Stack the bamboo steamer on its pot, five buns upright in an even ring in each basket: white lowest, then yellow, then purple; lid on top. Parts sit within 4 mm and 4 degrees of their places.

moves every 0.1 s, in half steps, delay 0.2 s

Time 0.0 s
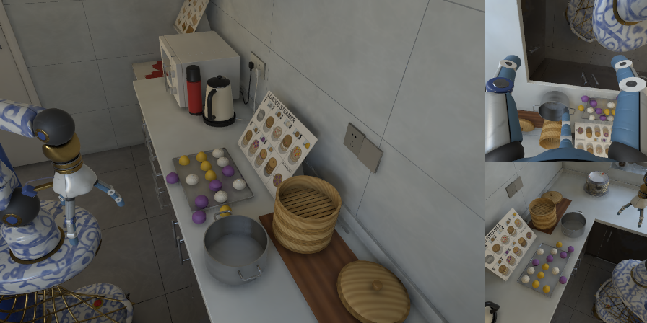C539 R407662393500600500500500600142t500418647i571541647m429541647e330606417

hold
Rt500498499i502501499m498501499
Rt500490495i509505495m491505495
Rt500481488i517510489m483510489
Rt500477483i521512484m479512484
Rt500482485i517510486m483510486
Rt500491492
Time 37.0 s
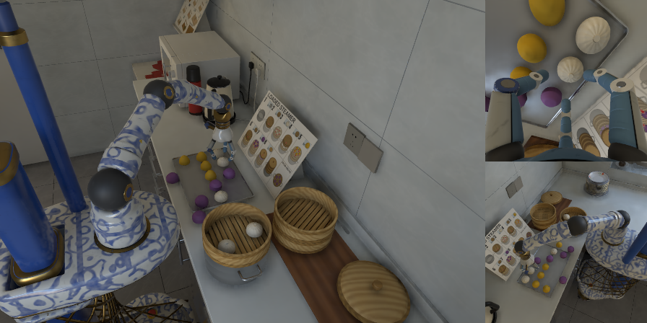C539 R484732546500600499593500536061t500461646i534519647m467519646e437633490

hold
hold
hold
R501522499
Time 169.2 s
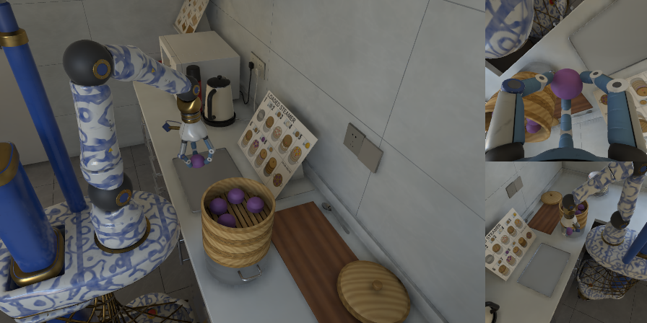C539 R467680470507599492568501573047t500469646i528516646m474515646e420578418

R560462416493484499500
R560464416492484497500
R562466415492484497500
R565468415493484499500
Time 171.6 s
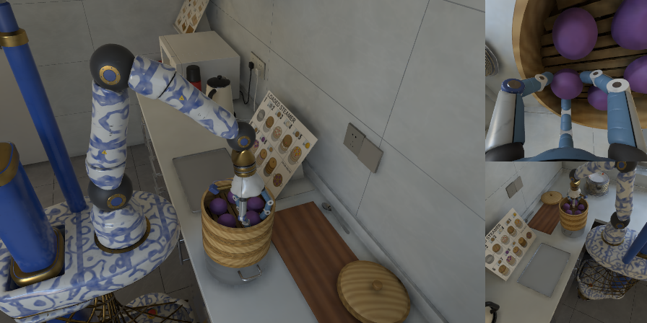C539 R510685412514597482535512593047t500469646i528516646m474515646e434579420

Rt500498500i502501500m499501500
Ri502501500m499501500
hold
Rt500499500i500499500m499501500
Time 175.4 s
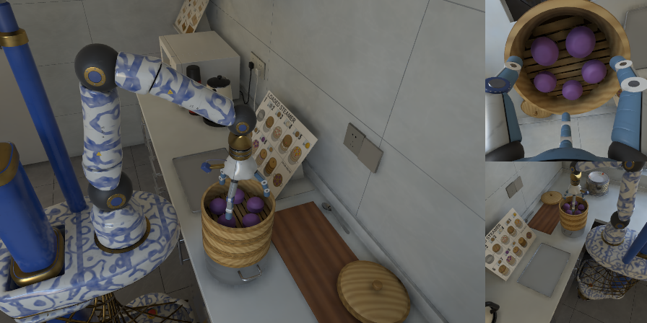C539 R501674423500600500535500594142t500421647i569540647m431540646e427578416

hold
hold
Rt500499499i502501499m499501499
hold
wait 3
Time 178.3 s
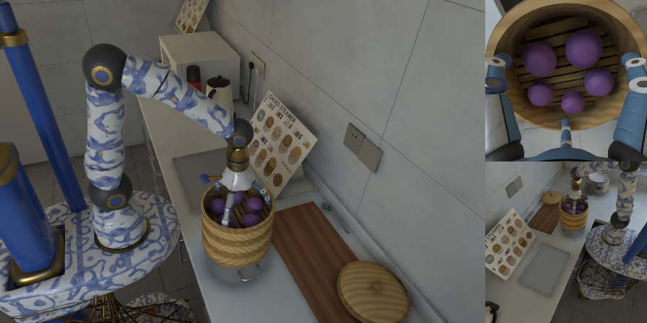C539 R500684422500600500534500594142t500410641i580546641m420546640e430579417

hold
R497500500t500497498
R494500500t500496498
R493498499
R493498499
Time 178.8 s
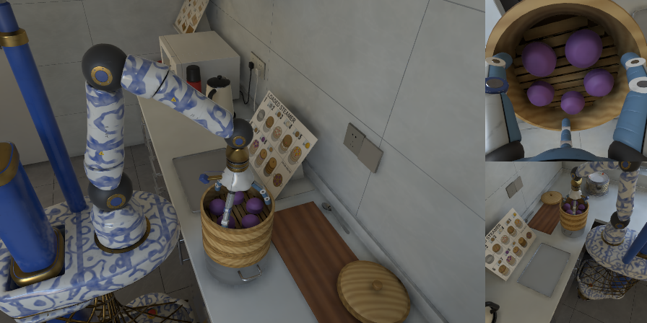C539 R500684422500600500535500594142t500409641i579546641m420546640e430579417

R493500499i502501499
R493500499t500496498
Ri503501498
Ri504501498
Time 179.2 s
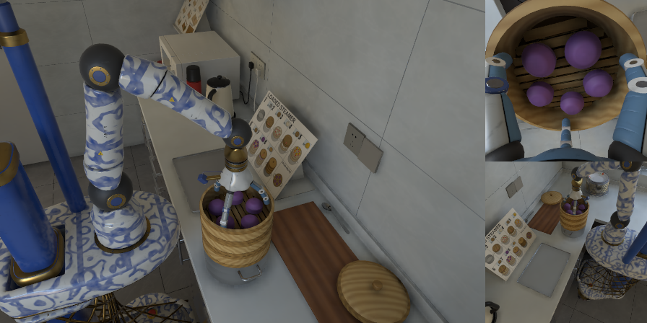C539 R499684422500600500534500594142t500409641i577546642m420546640e429578417

Rt500495497i505501498
hold
Ri505501497
Ri506502497
R500500500t500495497
R503500500i506502496
R504500501t500495497i506503496
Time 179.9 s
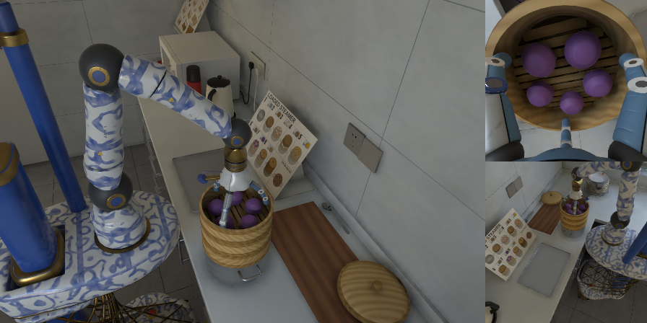C539 R498684422500600500535500594142t500409641i578545642m420546640e429578417

R504498501
R504498501i505504496
R504500501
R504500501t500497499i505504497
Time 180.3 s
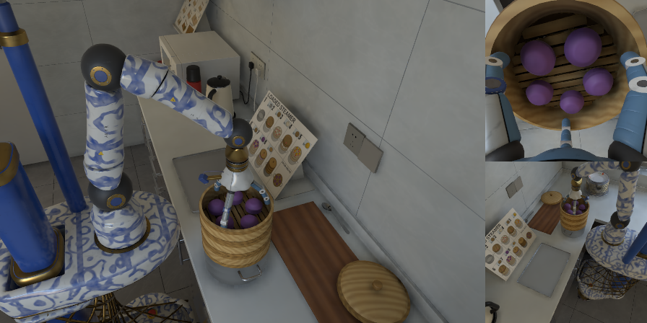C539 R499684422500600500535500594142t500407640i580545641m420546640e430579417

R504500501t500499500i503503498
R506500503t500505502i495499502m504498502
R504500501t500509504i491496504m507496504
Rt500501501i499500501m497502499
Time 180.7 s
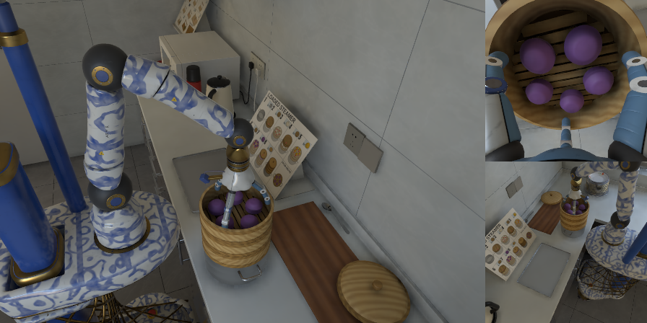C539 R500684422500600500535500594142t500406639i581545640m422545641e430579417

Ri503502499
Rm495503497
hold
R503498503m496502497
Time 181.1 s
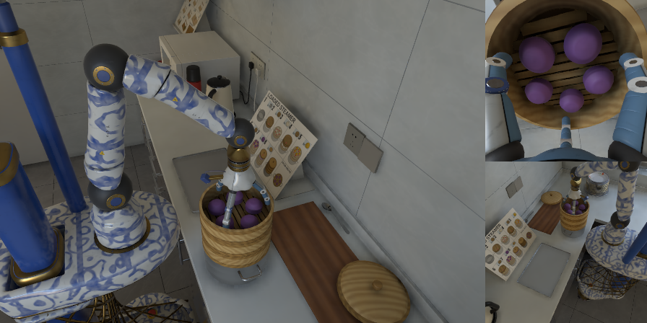C539 R500684423500600500535500594142t500408641i579546641m423544643e431579418

Rm495503497
R503500506m495503497
Rm495503497
R503500506m495504497
Rm495504497
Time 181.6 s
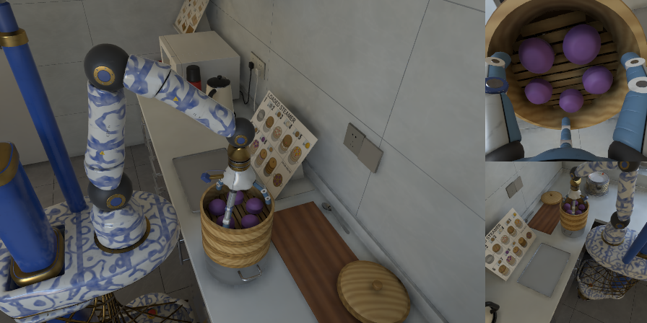C539 R501684423500600500535500594142t500408641i579546641m422544642e431579418

Rm495504497
Ri502501499
Rm495504496
Ri502501498
hold
Ri502502498
R499498499i503502498m494505496
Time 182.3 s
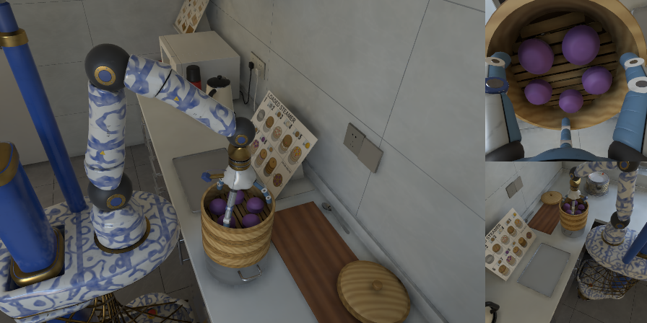C539 R501684424500600500535500594142t500408641i579545641m421545641e431579418

hold
R497500497
R497500497m494504496
R497500497i504501498
R497498497
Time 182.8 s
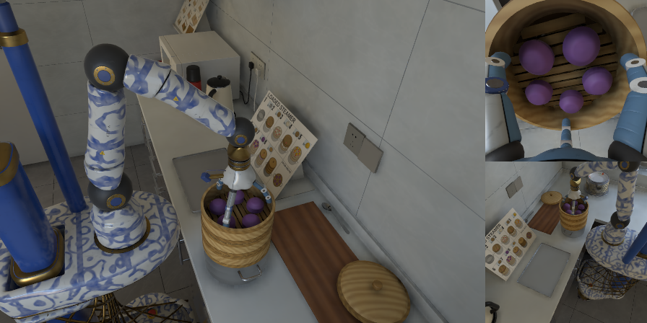C539 R501684423500600500535500594142t500408641i578546641m421546641e431579418

R497498494i505501498m496502497
Rm496501497
R497500497m497500498
R497500497
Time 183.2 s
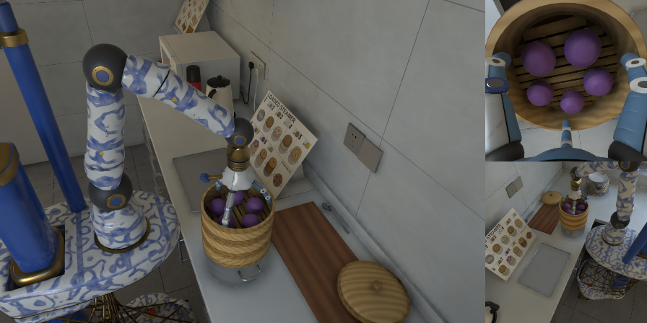C539 R500684423500600500535500594142t500409641i579546641m419548639e430579417

Rt500498498m499500499
Ri504501498m499500500
Rt500497498m500499500
Rt500500501i499499501m501499501
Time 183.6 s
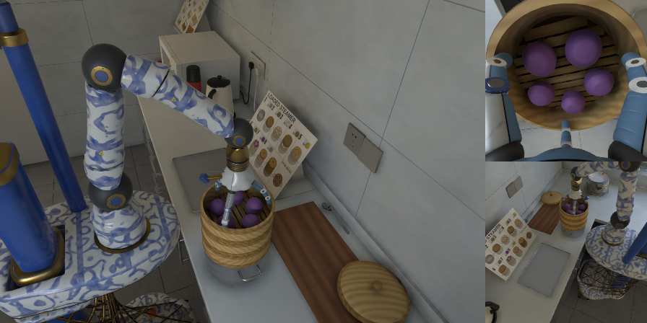C539 R500684422500600500535500594142t500410642i580546641m418548639e430579417

Rt500502502i496497503m505497503
Rt500503502i495497503
Rt500504502i496498503m504498503
hold
Rm502499502
Rt500498499i498499501m501500500
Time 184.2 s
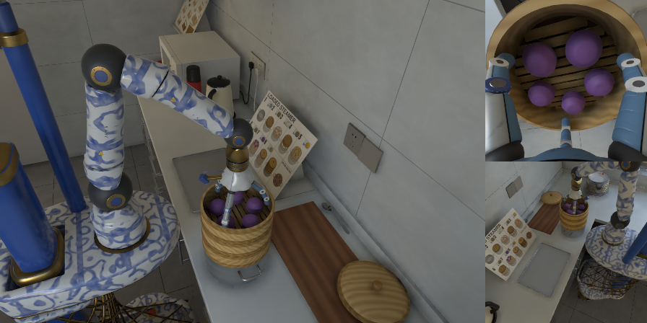C539 R500684422500600500535500594142t500413644i576543644m422545642e430579417

Rt500507502i486492505m513493505
R500496500t500500501i496498502m502499501
R500470500500504500500t500505503i495497501m503498503
R504440499500508497500t500508501i494497499m505497501
R517414494500518494500t500511501i491495499m512493501
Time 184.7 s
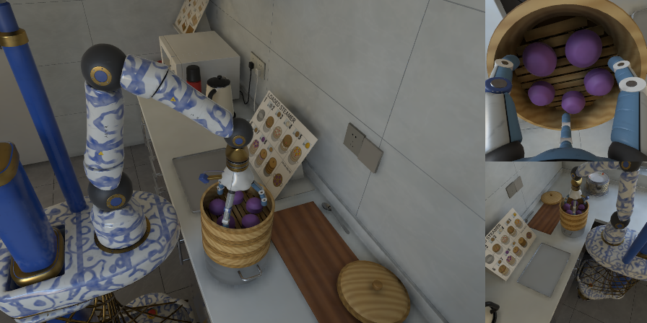C539 R499683422500600500535500594142t500416645i568539647m429541645e430579417

R534410489500526492500t500510500i491495499m511494500
R562434480499530490500t500509500i491495500m510494500
R586468473500532489500t500507500i490494500m511494500
R600506470501532490500t500506500i489494500m511494500
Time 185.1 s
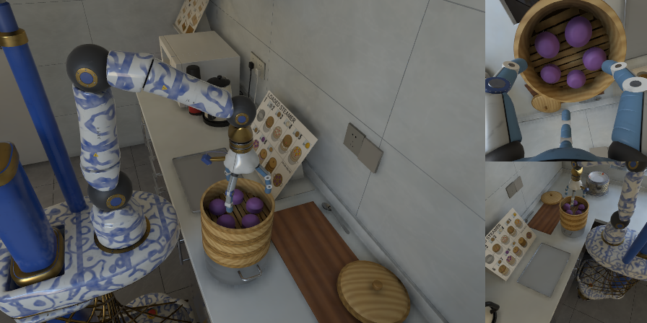C539 R503668421504600500545498589124t500427647i559534647m439535647e424578414

R599532468501530490500t500507500i490494500m510494500e581520541
R597546467501530487500t500508500i490494500m511494500
R595550470503530486500t500508500i490494500m511494500
R595552467503532486500t500509500i490494500m510494500
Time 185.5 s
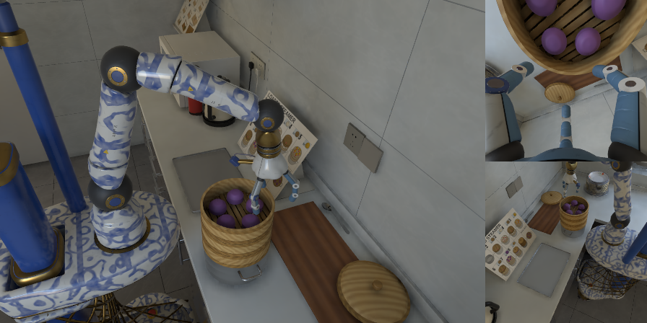C539 R525668414512599499566493575096t500438647i545526647m453527646e438581420

R595552467503532486500t500509500i490494500m510494500
R595554467503532486500t500509500i489494500m510494500
R593552468506530486500t500510500i489494500m510494500
R593552468507530484500t500512500i495498500m509495500
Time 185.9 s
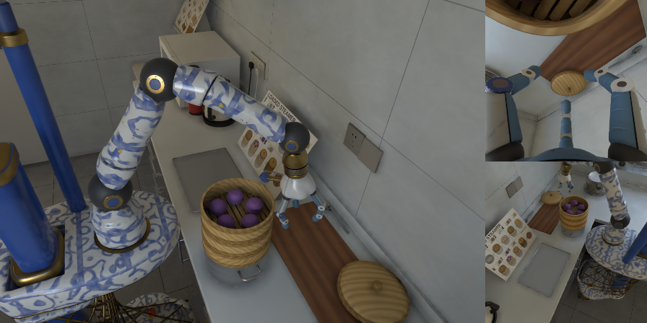C539 R546678408519598497581486558069t500450647i533519647m465520647e456589425

R593552468507530484500t500512500i496498500m504497500
R595554470506530486500t500513500m503498500
R593556468506530486500t500504499i493496498m506496498
R593558468507530484500t500511496i484490493m517490493
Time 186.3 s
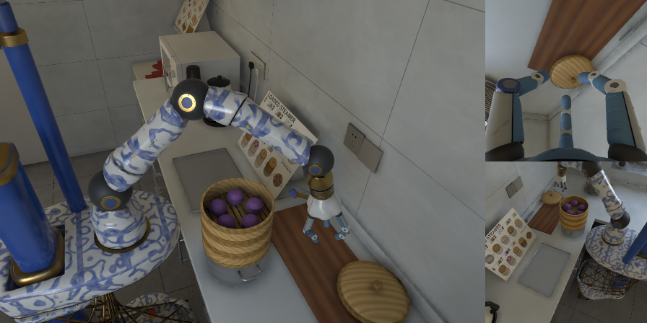C539 R563688402526596497589477540049t500462647i526515647m474515647e472600425

R590558468510528484500t500502500i500499500m501500500
R589562470510528484500t500507499i496498499m504498499
R588568471510528484500t500499502i509505504m491505504
R580574476510528484500i506504502
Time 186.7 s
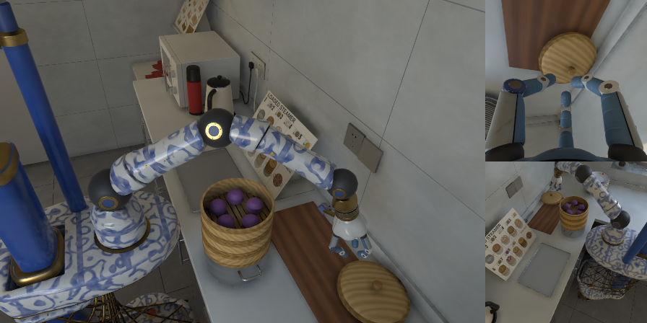C539 R585701395534594496593467517029t500473646i517510644m483510644e487617421

R572576476510528484500
R551570483510524487500
R528560489508516489500m499501500
R513534496504508493500
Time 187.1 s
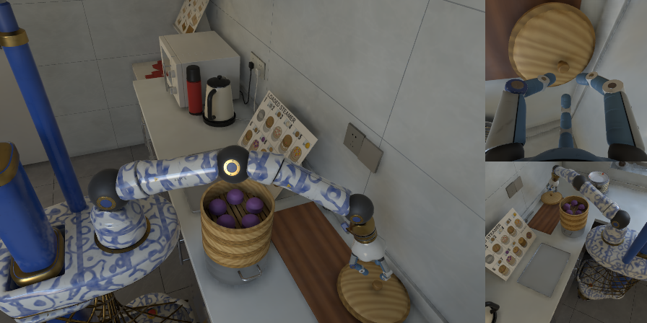C539 R600714391540591495591460498038t500473647i523513646m477513647e497639414

R506512497501504496500
hold
R500502500
R500504500t500499500i501500500
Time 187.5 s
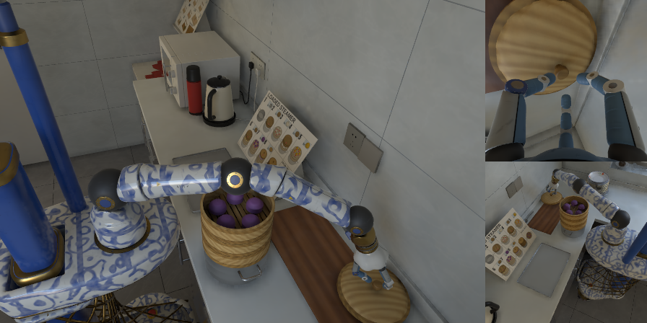C539 R604722390544590495589456489039t500472647i524514647m476514647e499647412

R503520500
R506536500
R507542499
R507536499
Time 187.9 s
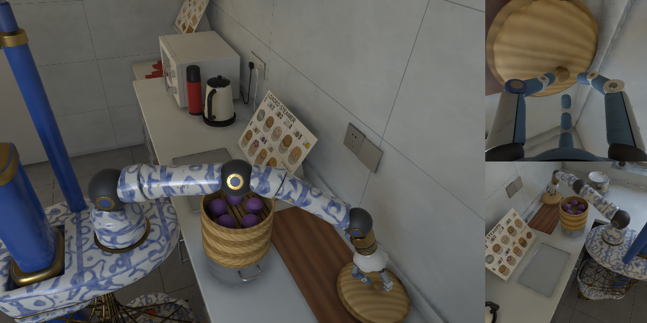C539 R604725390544590495589455489040t500472647i525514647m476514647e499648411

R504520499
hold
hold
Rt500501501i497499500m503498500
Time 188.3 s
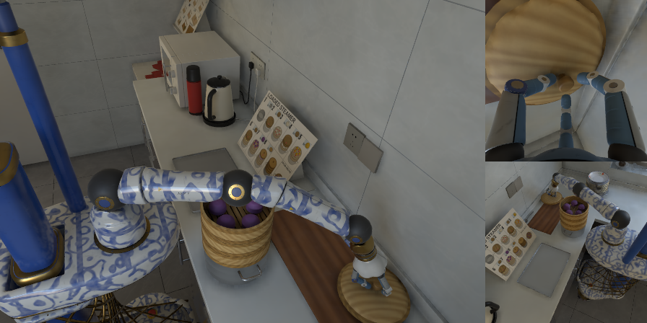C539 R605730389544590495589455489039t500474646i525514647m476514647e500655410

Rt500507501i493496500m508495500
Rt500510501i489494500m511494500
Ri489494500m510494500
Rt500501499i497498498m503498498
Rt500507495i490494493m509495493
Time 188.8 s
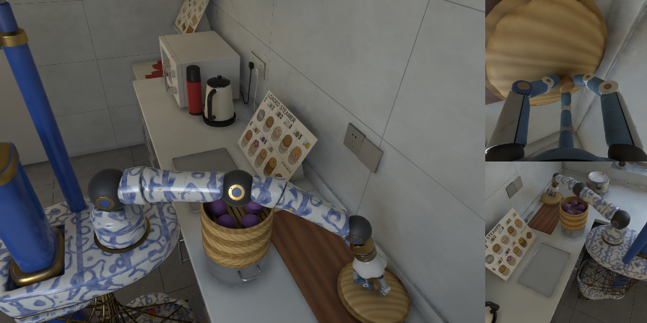C539 R605731389544590495589456489026t500480647i519511647m482510647e500655409

Rt500514492i483490488m516491488
Rt500515492i483490489m517491489
Rt500514493
Rm515491491
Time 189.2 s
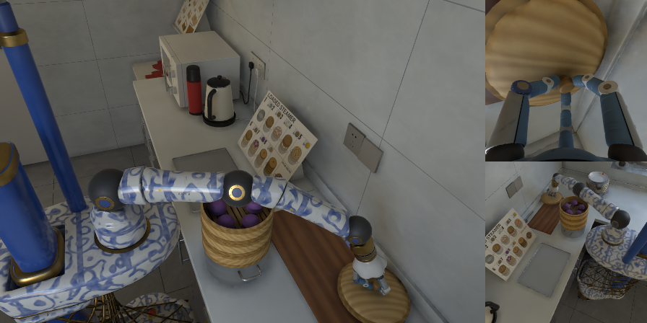C539 R605731389544590495589456489022t500481646i517510646m484509645e500656409

Rt500513494
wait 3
R494476500
R486452497
R476426496e486418526
R467414496499500499500i484489490
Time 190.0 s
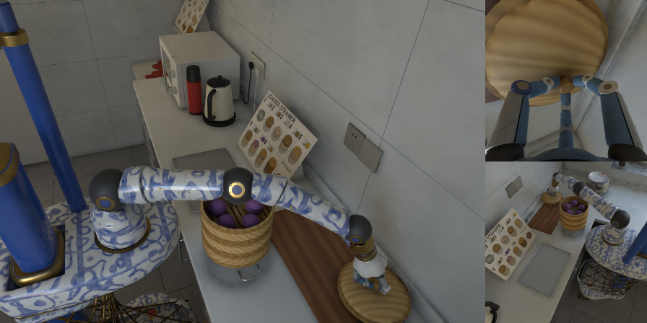C539 R605728389544589495589455489022t500481645i517510645m484509645e500654410

R463406497
R458408497
R458408495500500500500
R458410497
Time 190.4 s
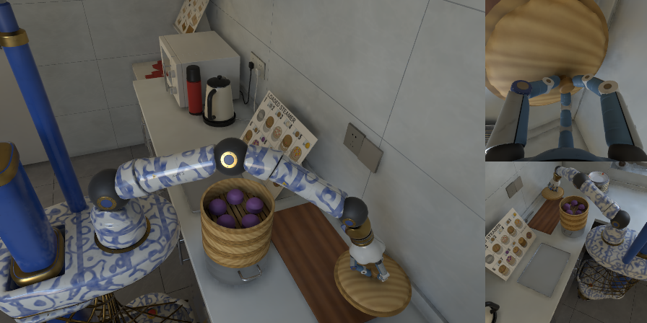C539 R598710388546589494588454489022t500481645i517510645m484508645e496634415

R458410497
R459410496
R459408496500500500500
R458408497
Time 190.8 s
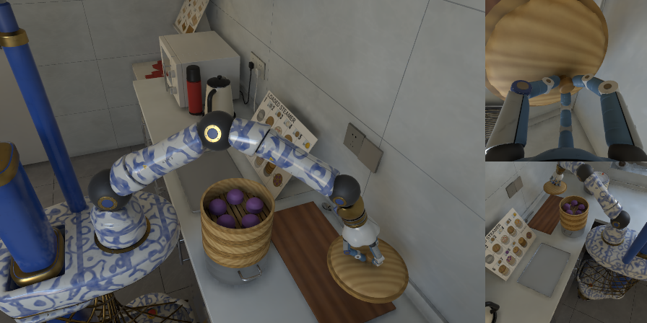C539 R589692388546588494588453489022t500481646i517510645m484508645e487617418

R458410497t500514493i485489491m515492492e455450514
R453412499500502500500
R445424507
R431434516497500500500
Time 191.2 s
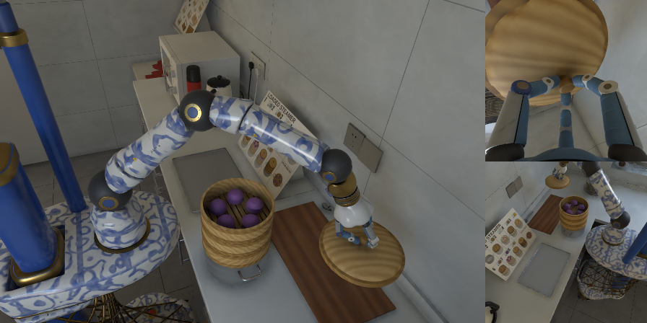C539 R580673387547588494587453489022t500481645i517510645m485509645e477604420

R421458526
R417478536500500500500
R413490540
R411496541
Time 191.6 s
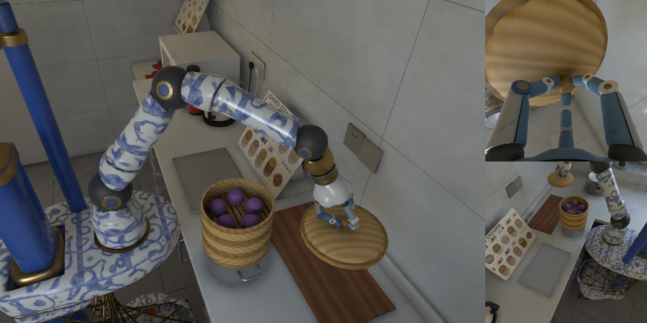C539 R567662390548587493587452490022t500481645i518509645m485509645e463592423

R410498543499500501500m514491492
R413500543
R413500543500500500500
R413500543
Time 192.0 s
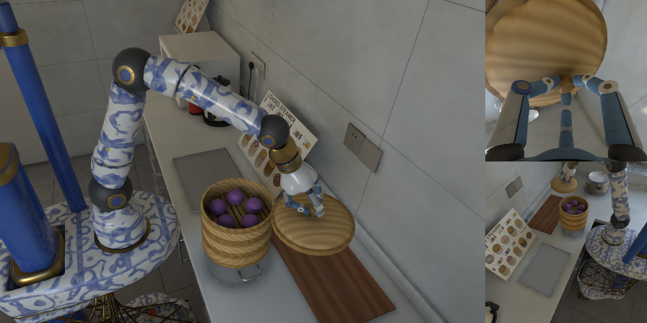C539 R546661400549587493586451490022t500481645i518509645m485509645e443582423

R413500543
R411500544
R413498543500502500500
R414496541
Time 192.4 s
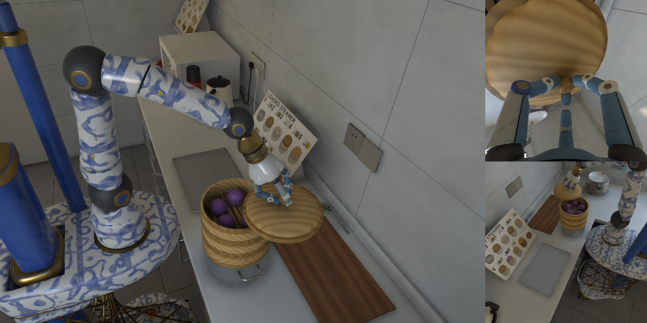C539 R528662409550587494586450490022t500481645i518509645m485509645e423578411

R413498543
R415498540499500501500
R428498533i484488490m513491492
R444498526500500500500
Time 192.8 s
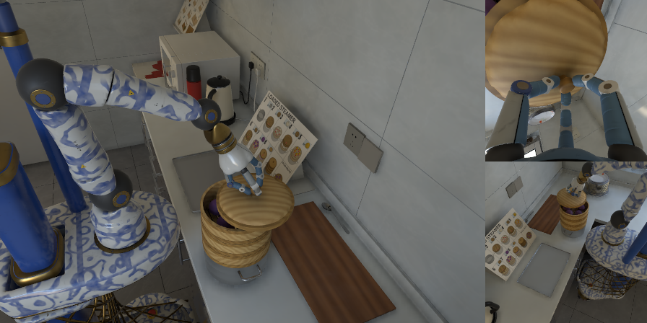C539 R509662418550586493586449490022t500481645i518509645m485509645e407579397

R470498516
R490498504
hold
hold
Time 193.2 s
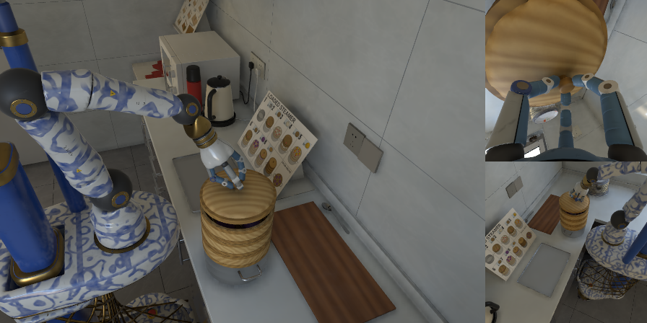C539 R499661423551586493585449490022t500480645i518509645m485508645e399582392

R500508500500500503500
R500518500501500504500
R501522499
R501522499501500501500
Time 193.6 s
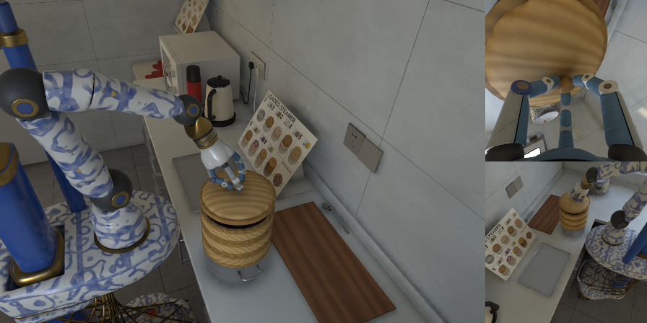C539 R499663422549587493586450490022t500480645i518509645m485508645e399582392

R499520499
R500516500t500511495i488491493m509493495
Rt500504498i496497498m503498498
Rt500499500i501500500m500501500
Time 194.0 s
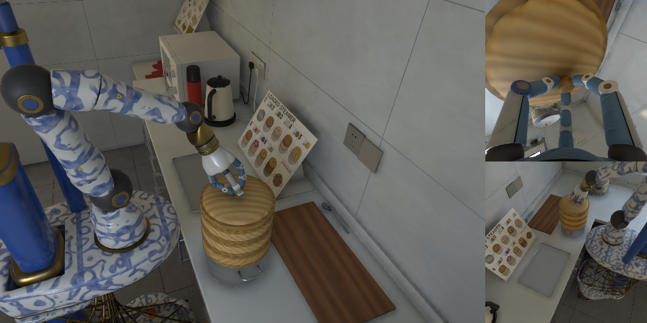C539 R500668422548587494587451490022t500480645i518509645m485508645e401581394

Rt500499500i501500500m499501500
Rt500498500i501501500m499501500
Rt500497500i502501500m498501500
Rt500496501m498501500
R500498500t500496501
R497496500t500489501i506504500m492504500
R493490501t500492501i502502500m496502500e494504486
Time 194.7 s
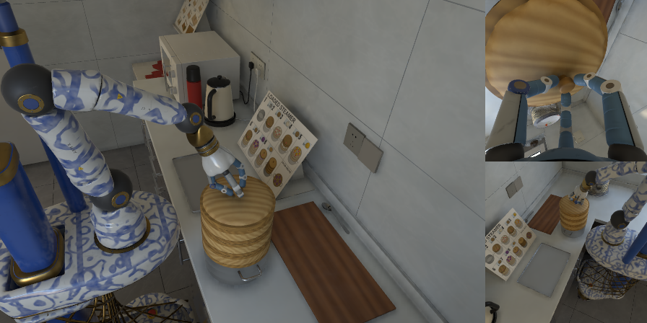C539 R500668422548587494587451490027t500478645i520511646m482510645e401581395

R486476503t500487501i506504501m492505501e484510476
R479460502t500486501i510506501m490507501
R472440500t500486501i514508501m486509501
R467426499t500486500i516509500m484509500
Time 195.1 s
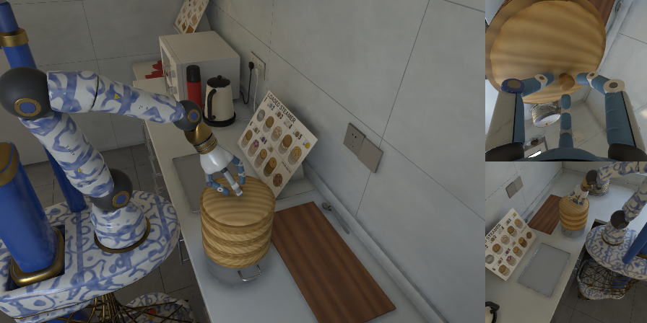C539 R498665423549587494587451490042t500468646i524514646m476513646e400582392

R466418495t500491500i511507500
R467418493m493504500
R476432493t500499500i503502500e484514476
R483448494
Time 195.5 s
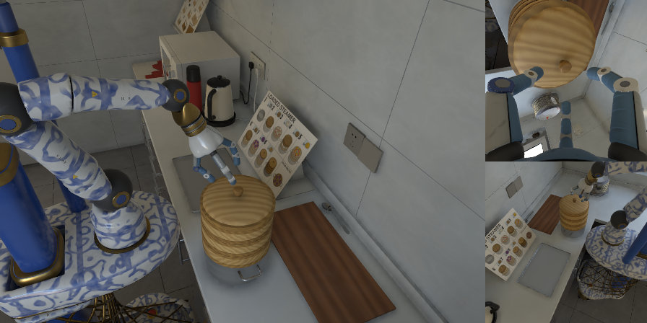C539 R491650422549587494586451490079t500451647i541523647m459523646e391587384

R492470497
hold
hold
hold
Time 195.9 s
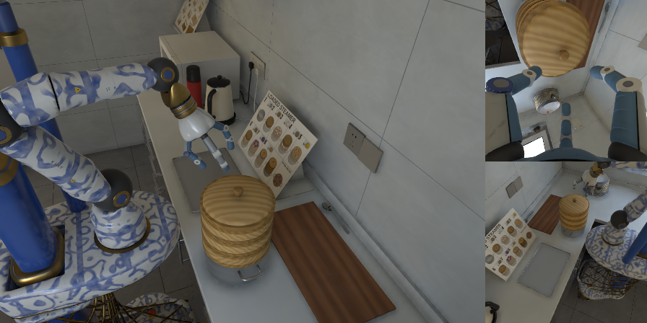C539 R487640421549587494587451490084t500450647i543525647m457525647e388589380

hold
hold
hold
hold
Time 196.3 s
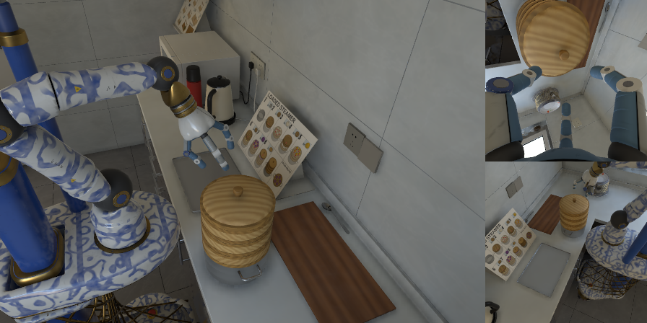C539 R487639421548587494587451490084t500450647i544525647m457525647e388589380

hold
hold
hold
hold
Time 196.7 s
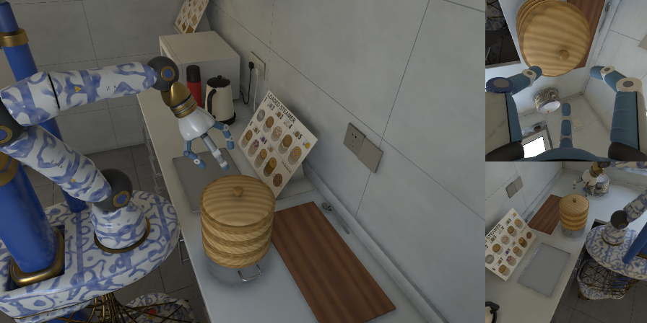C539 R487639421548587494587451490084t500450647i544525647m457525647e388589381

hold
hold
hold
hold
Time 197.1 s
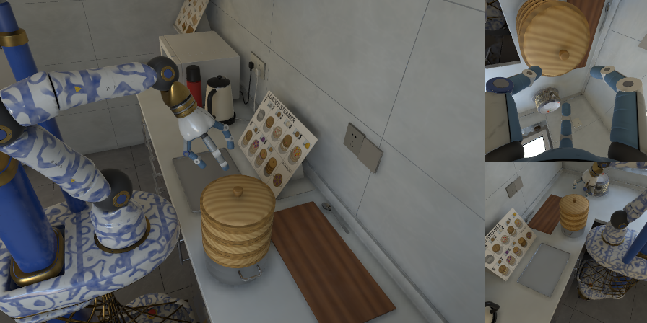C539 R487639421548587494587451490084t500450647i544525647m457525647e388589381

done
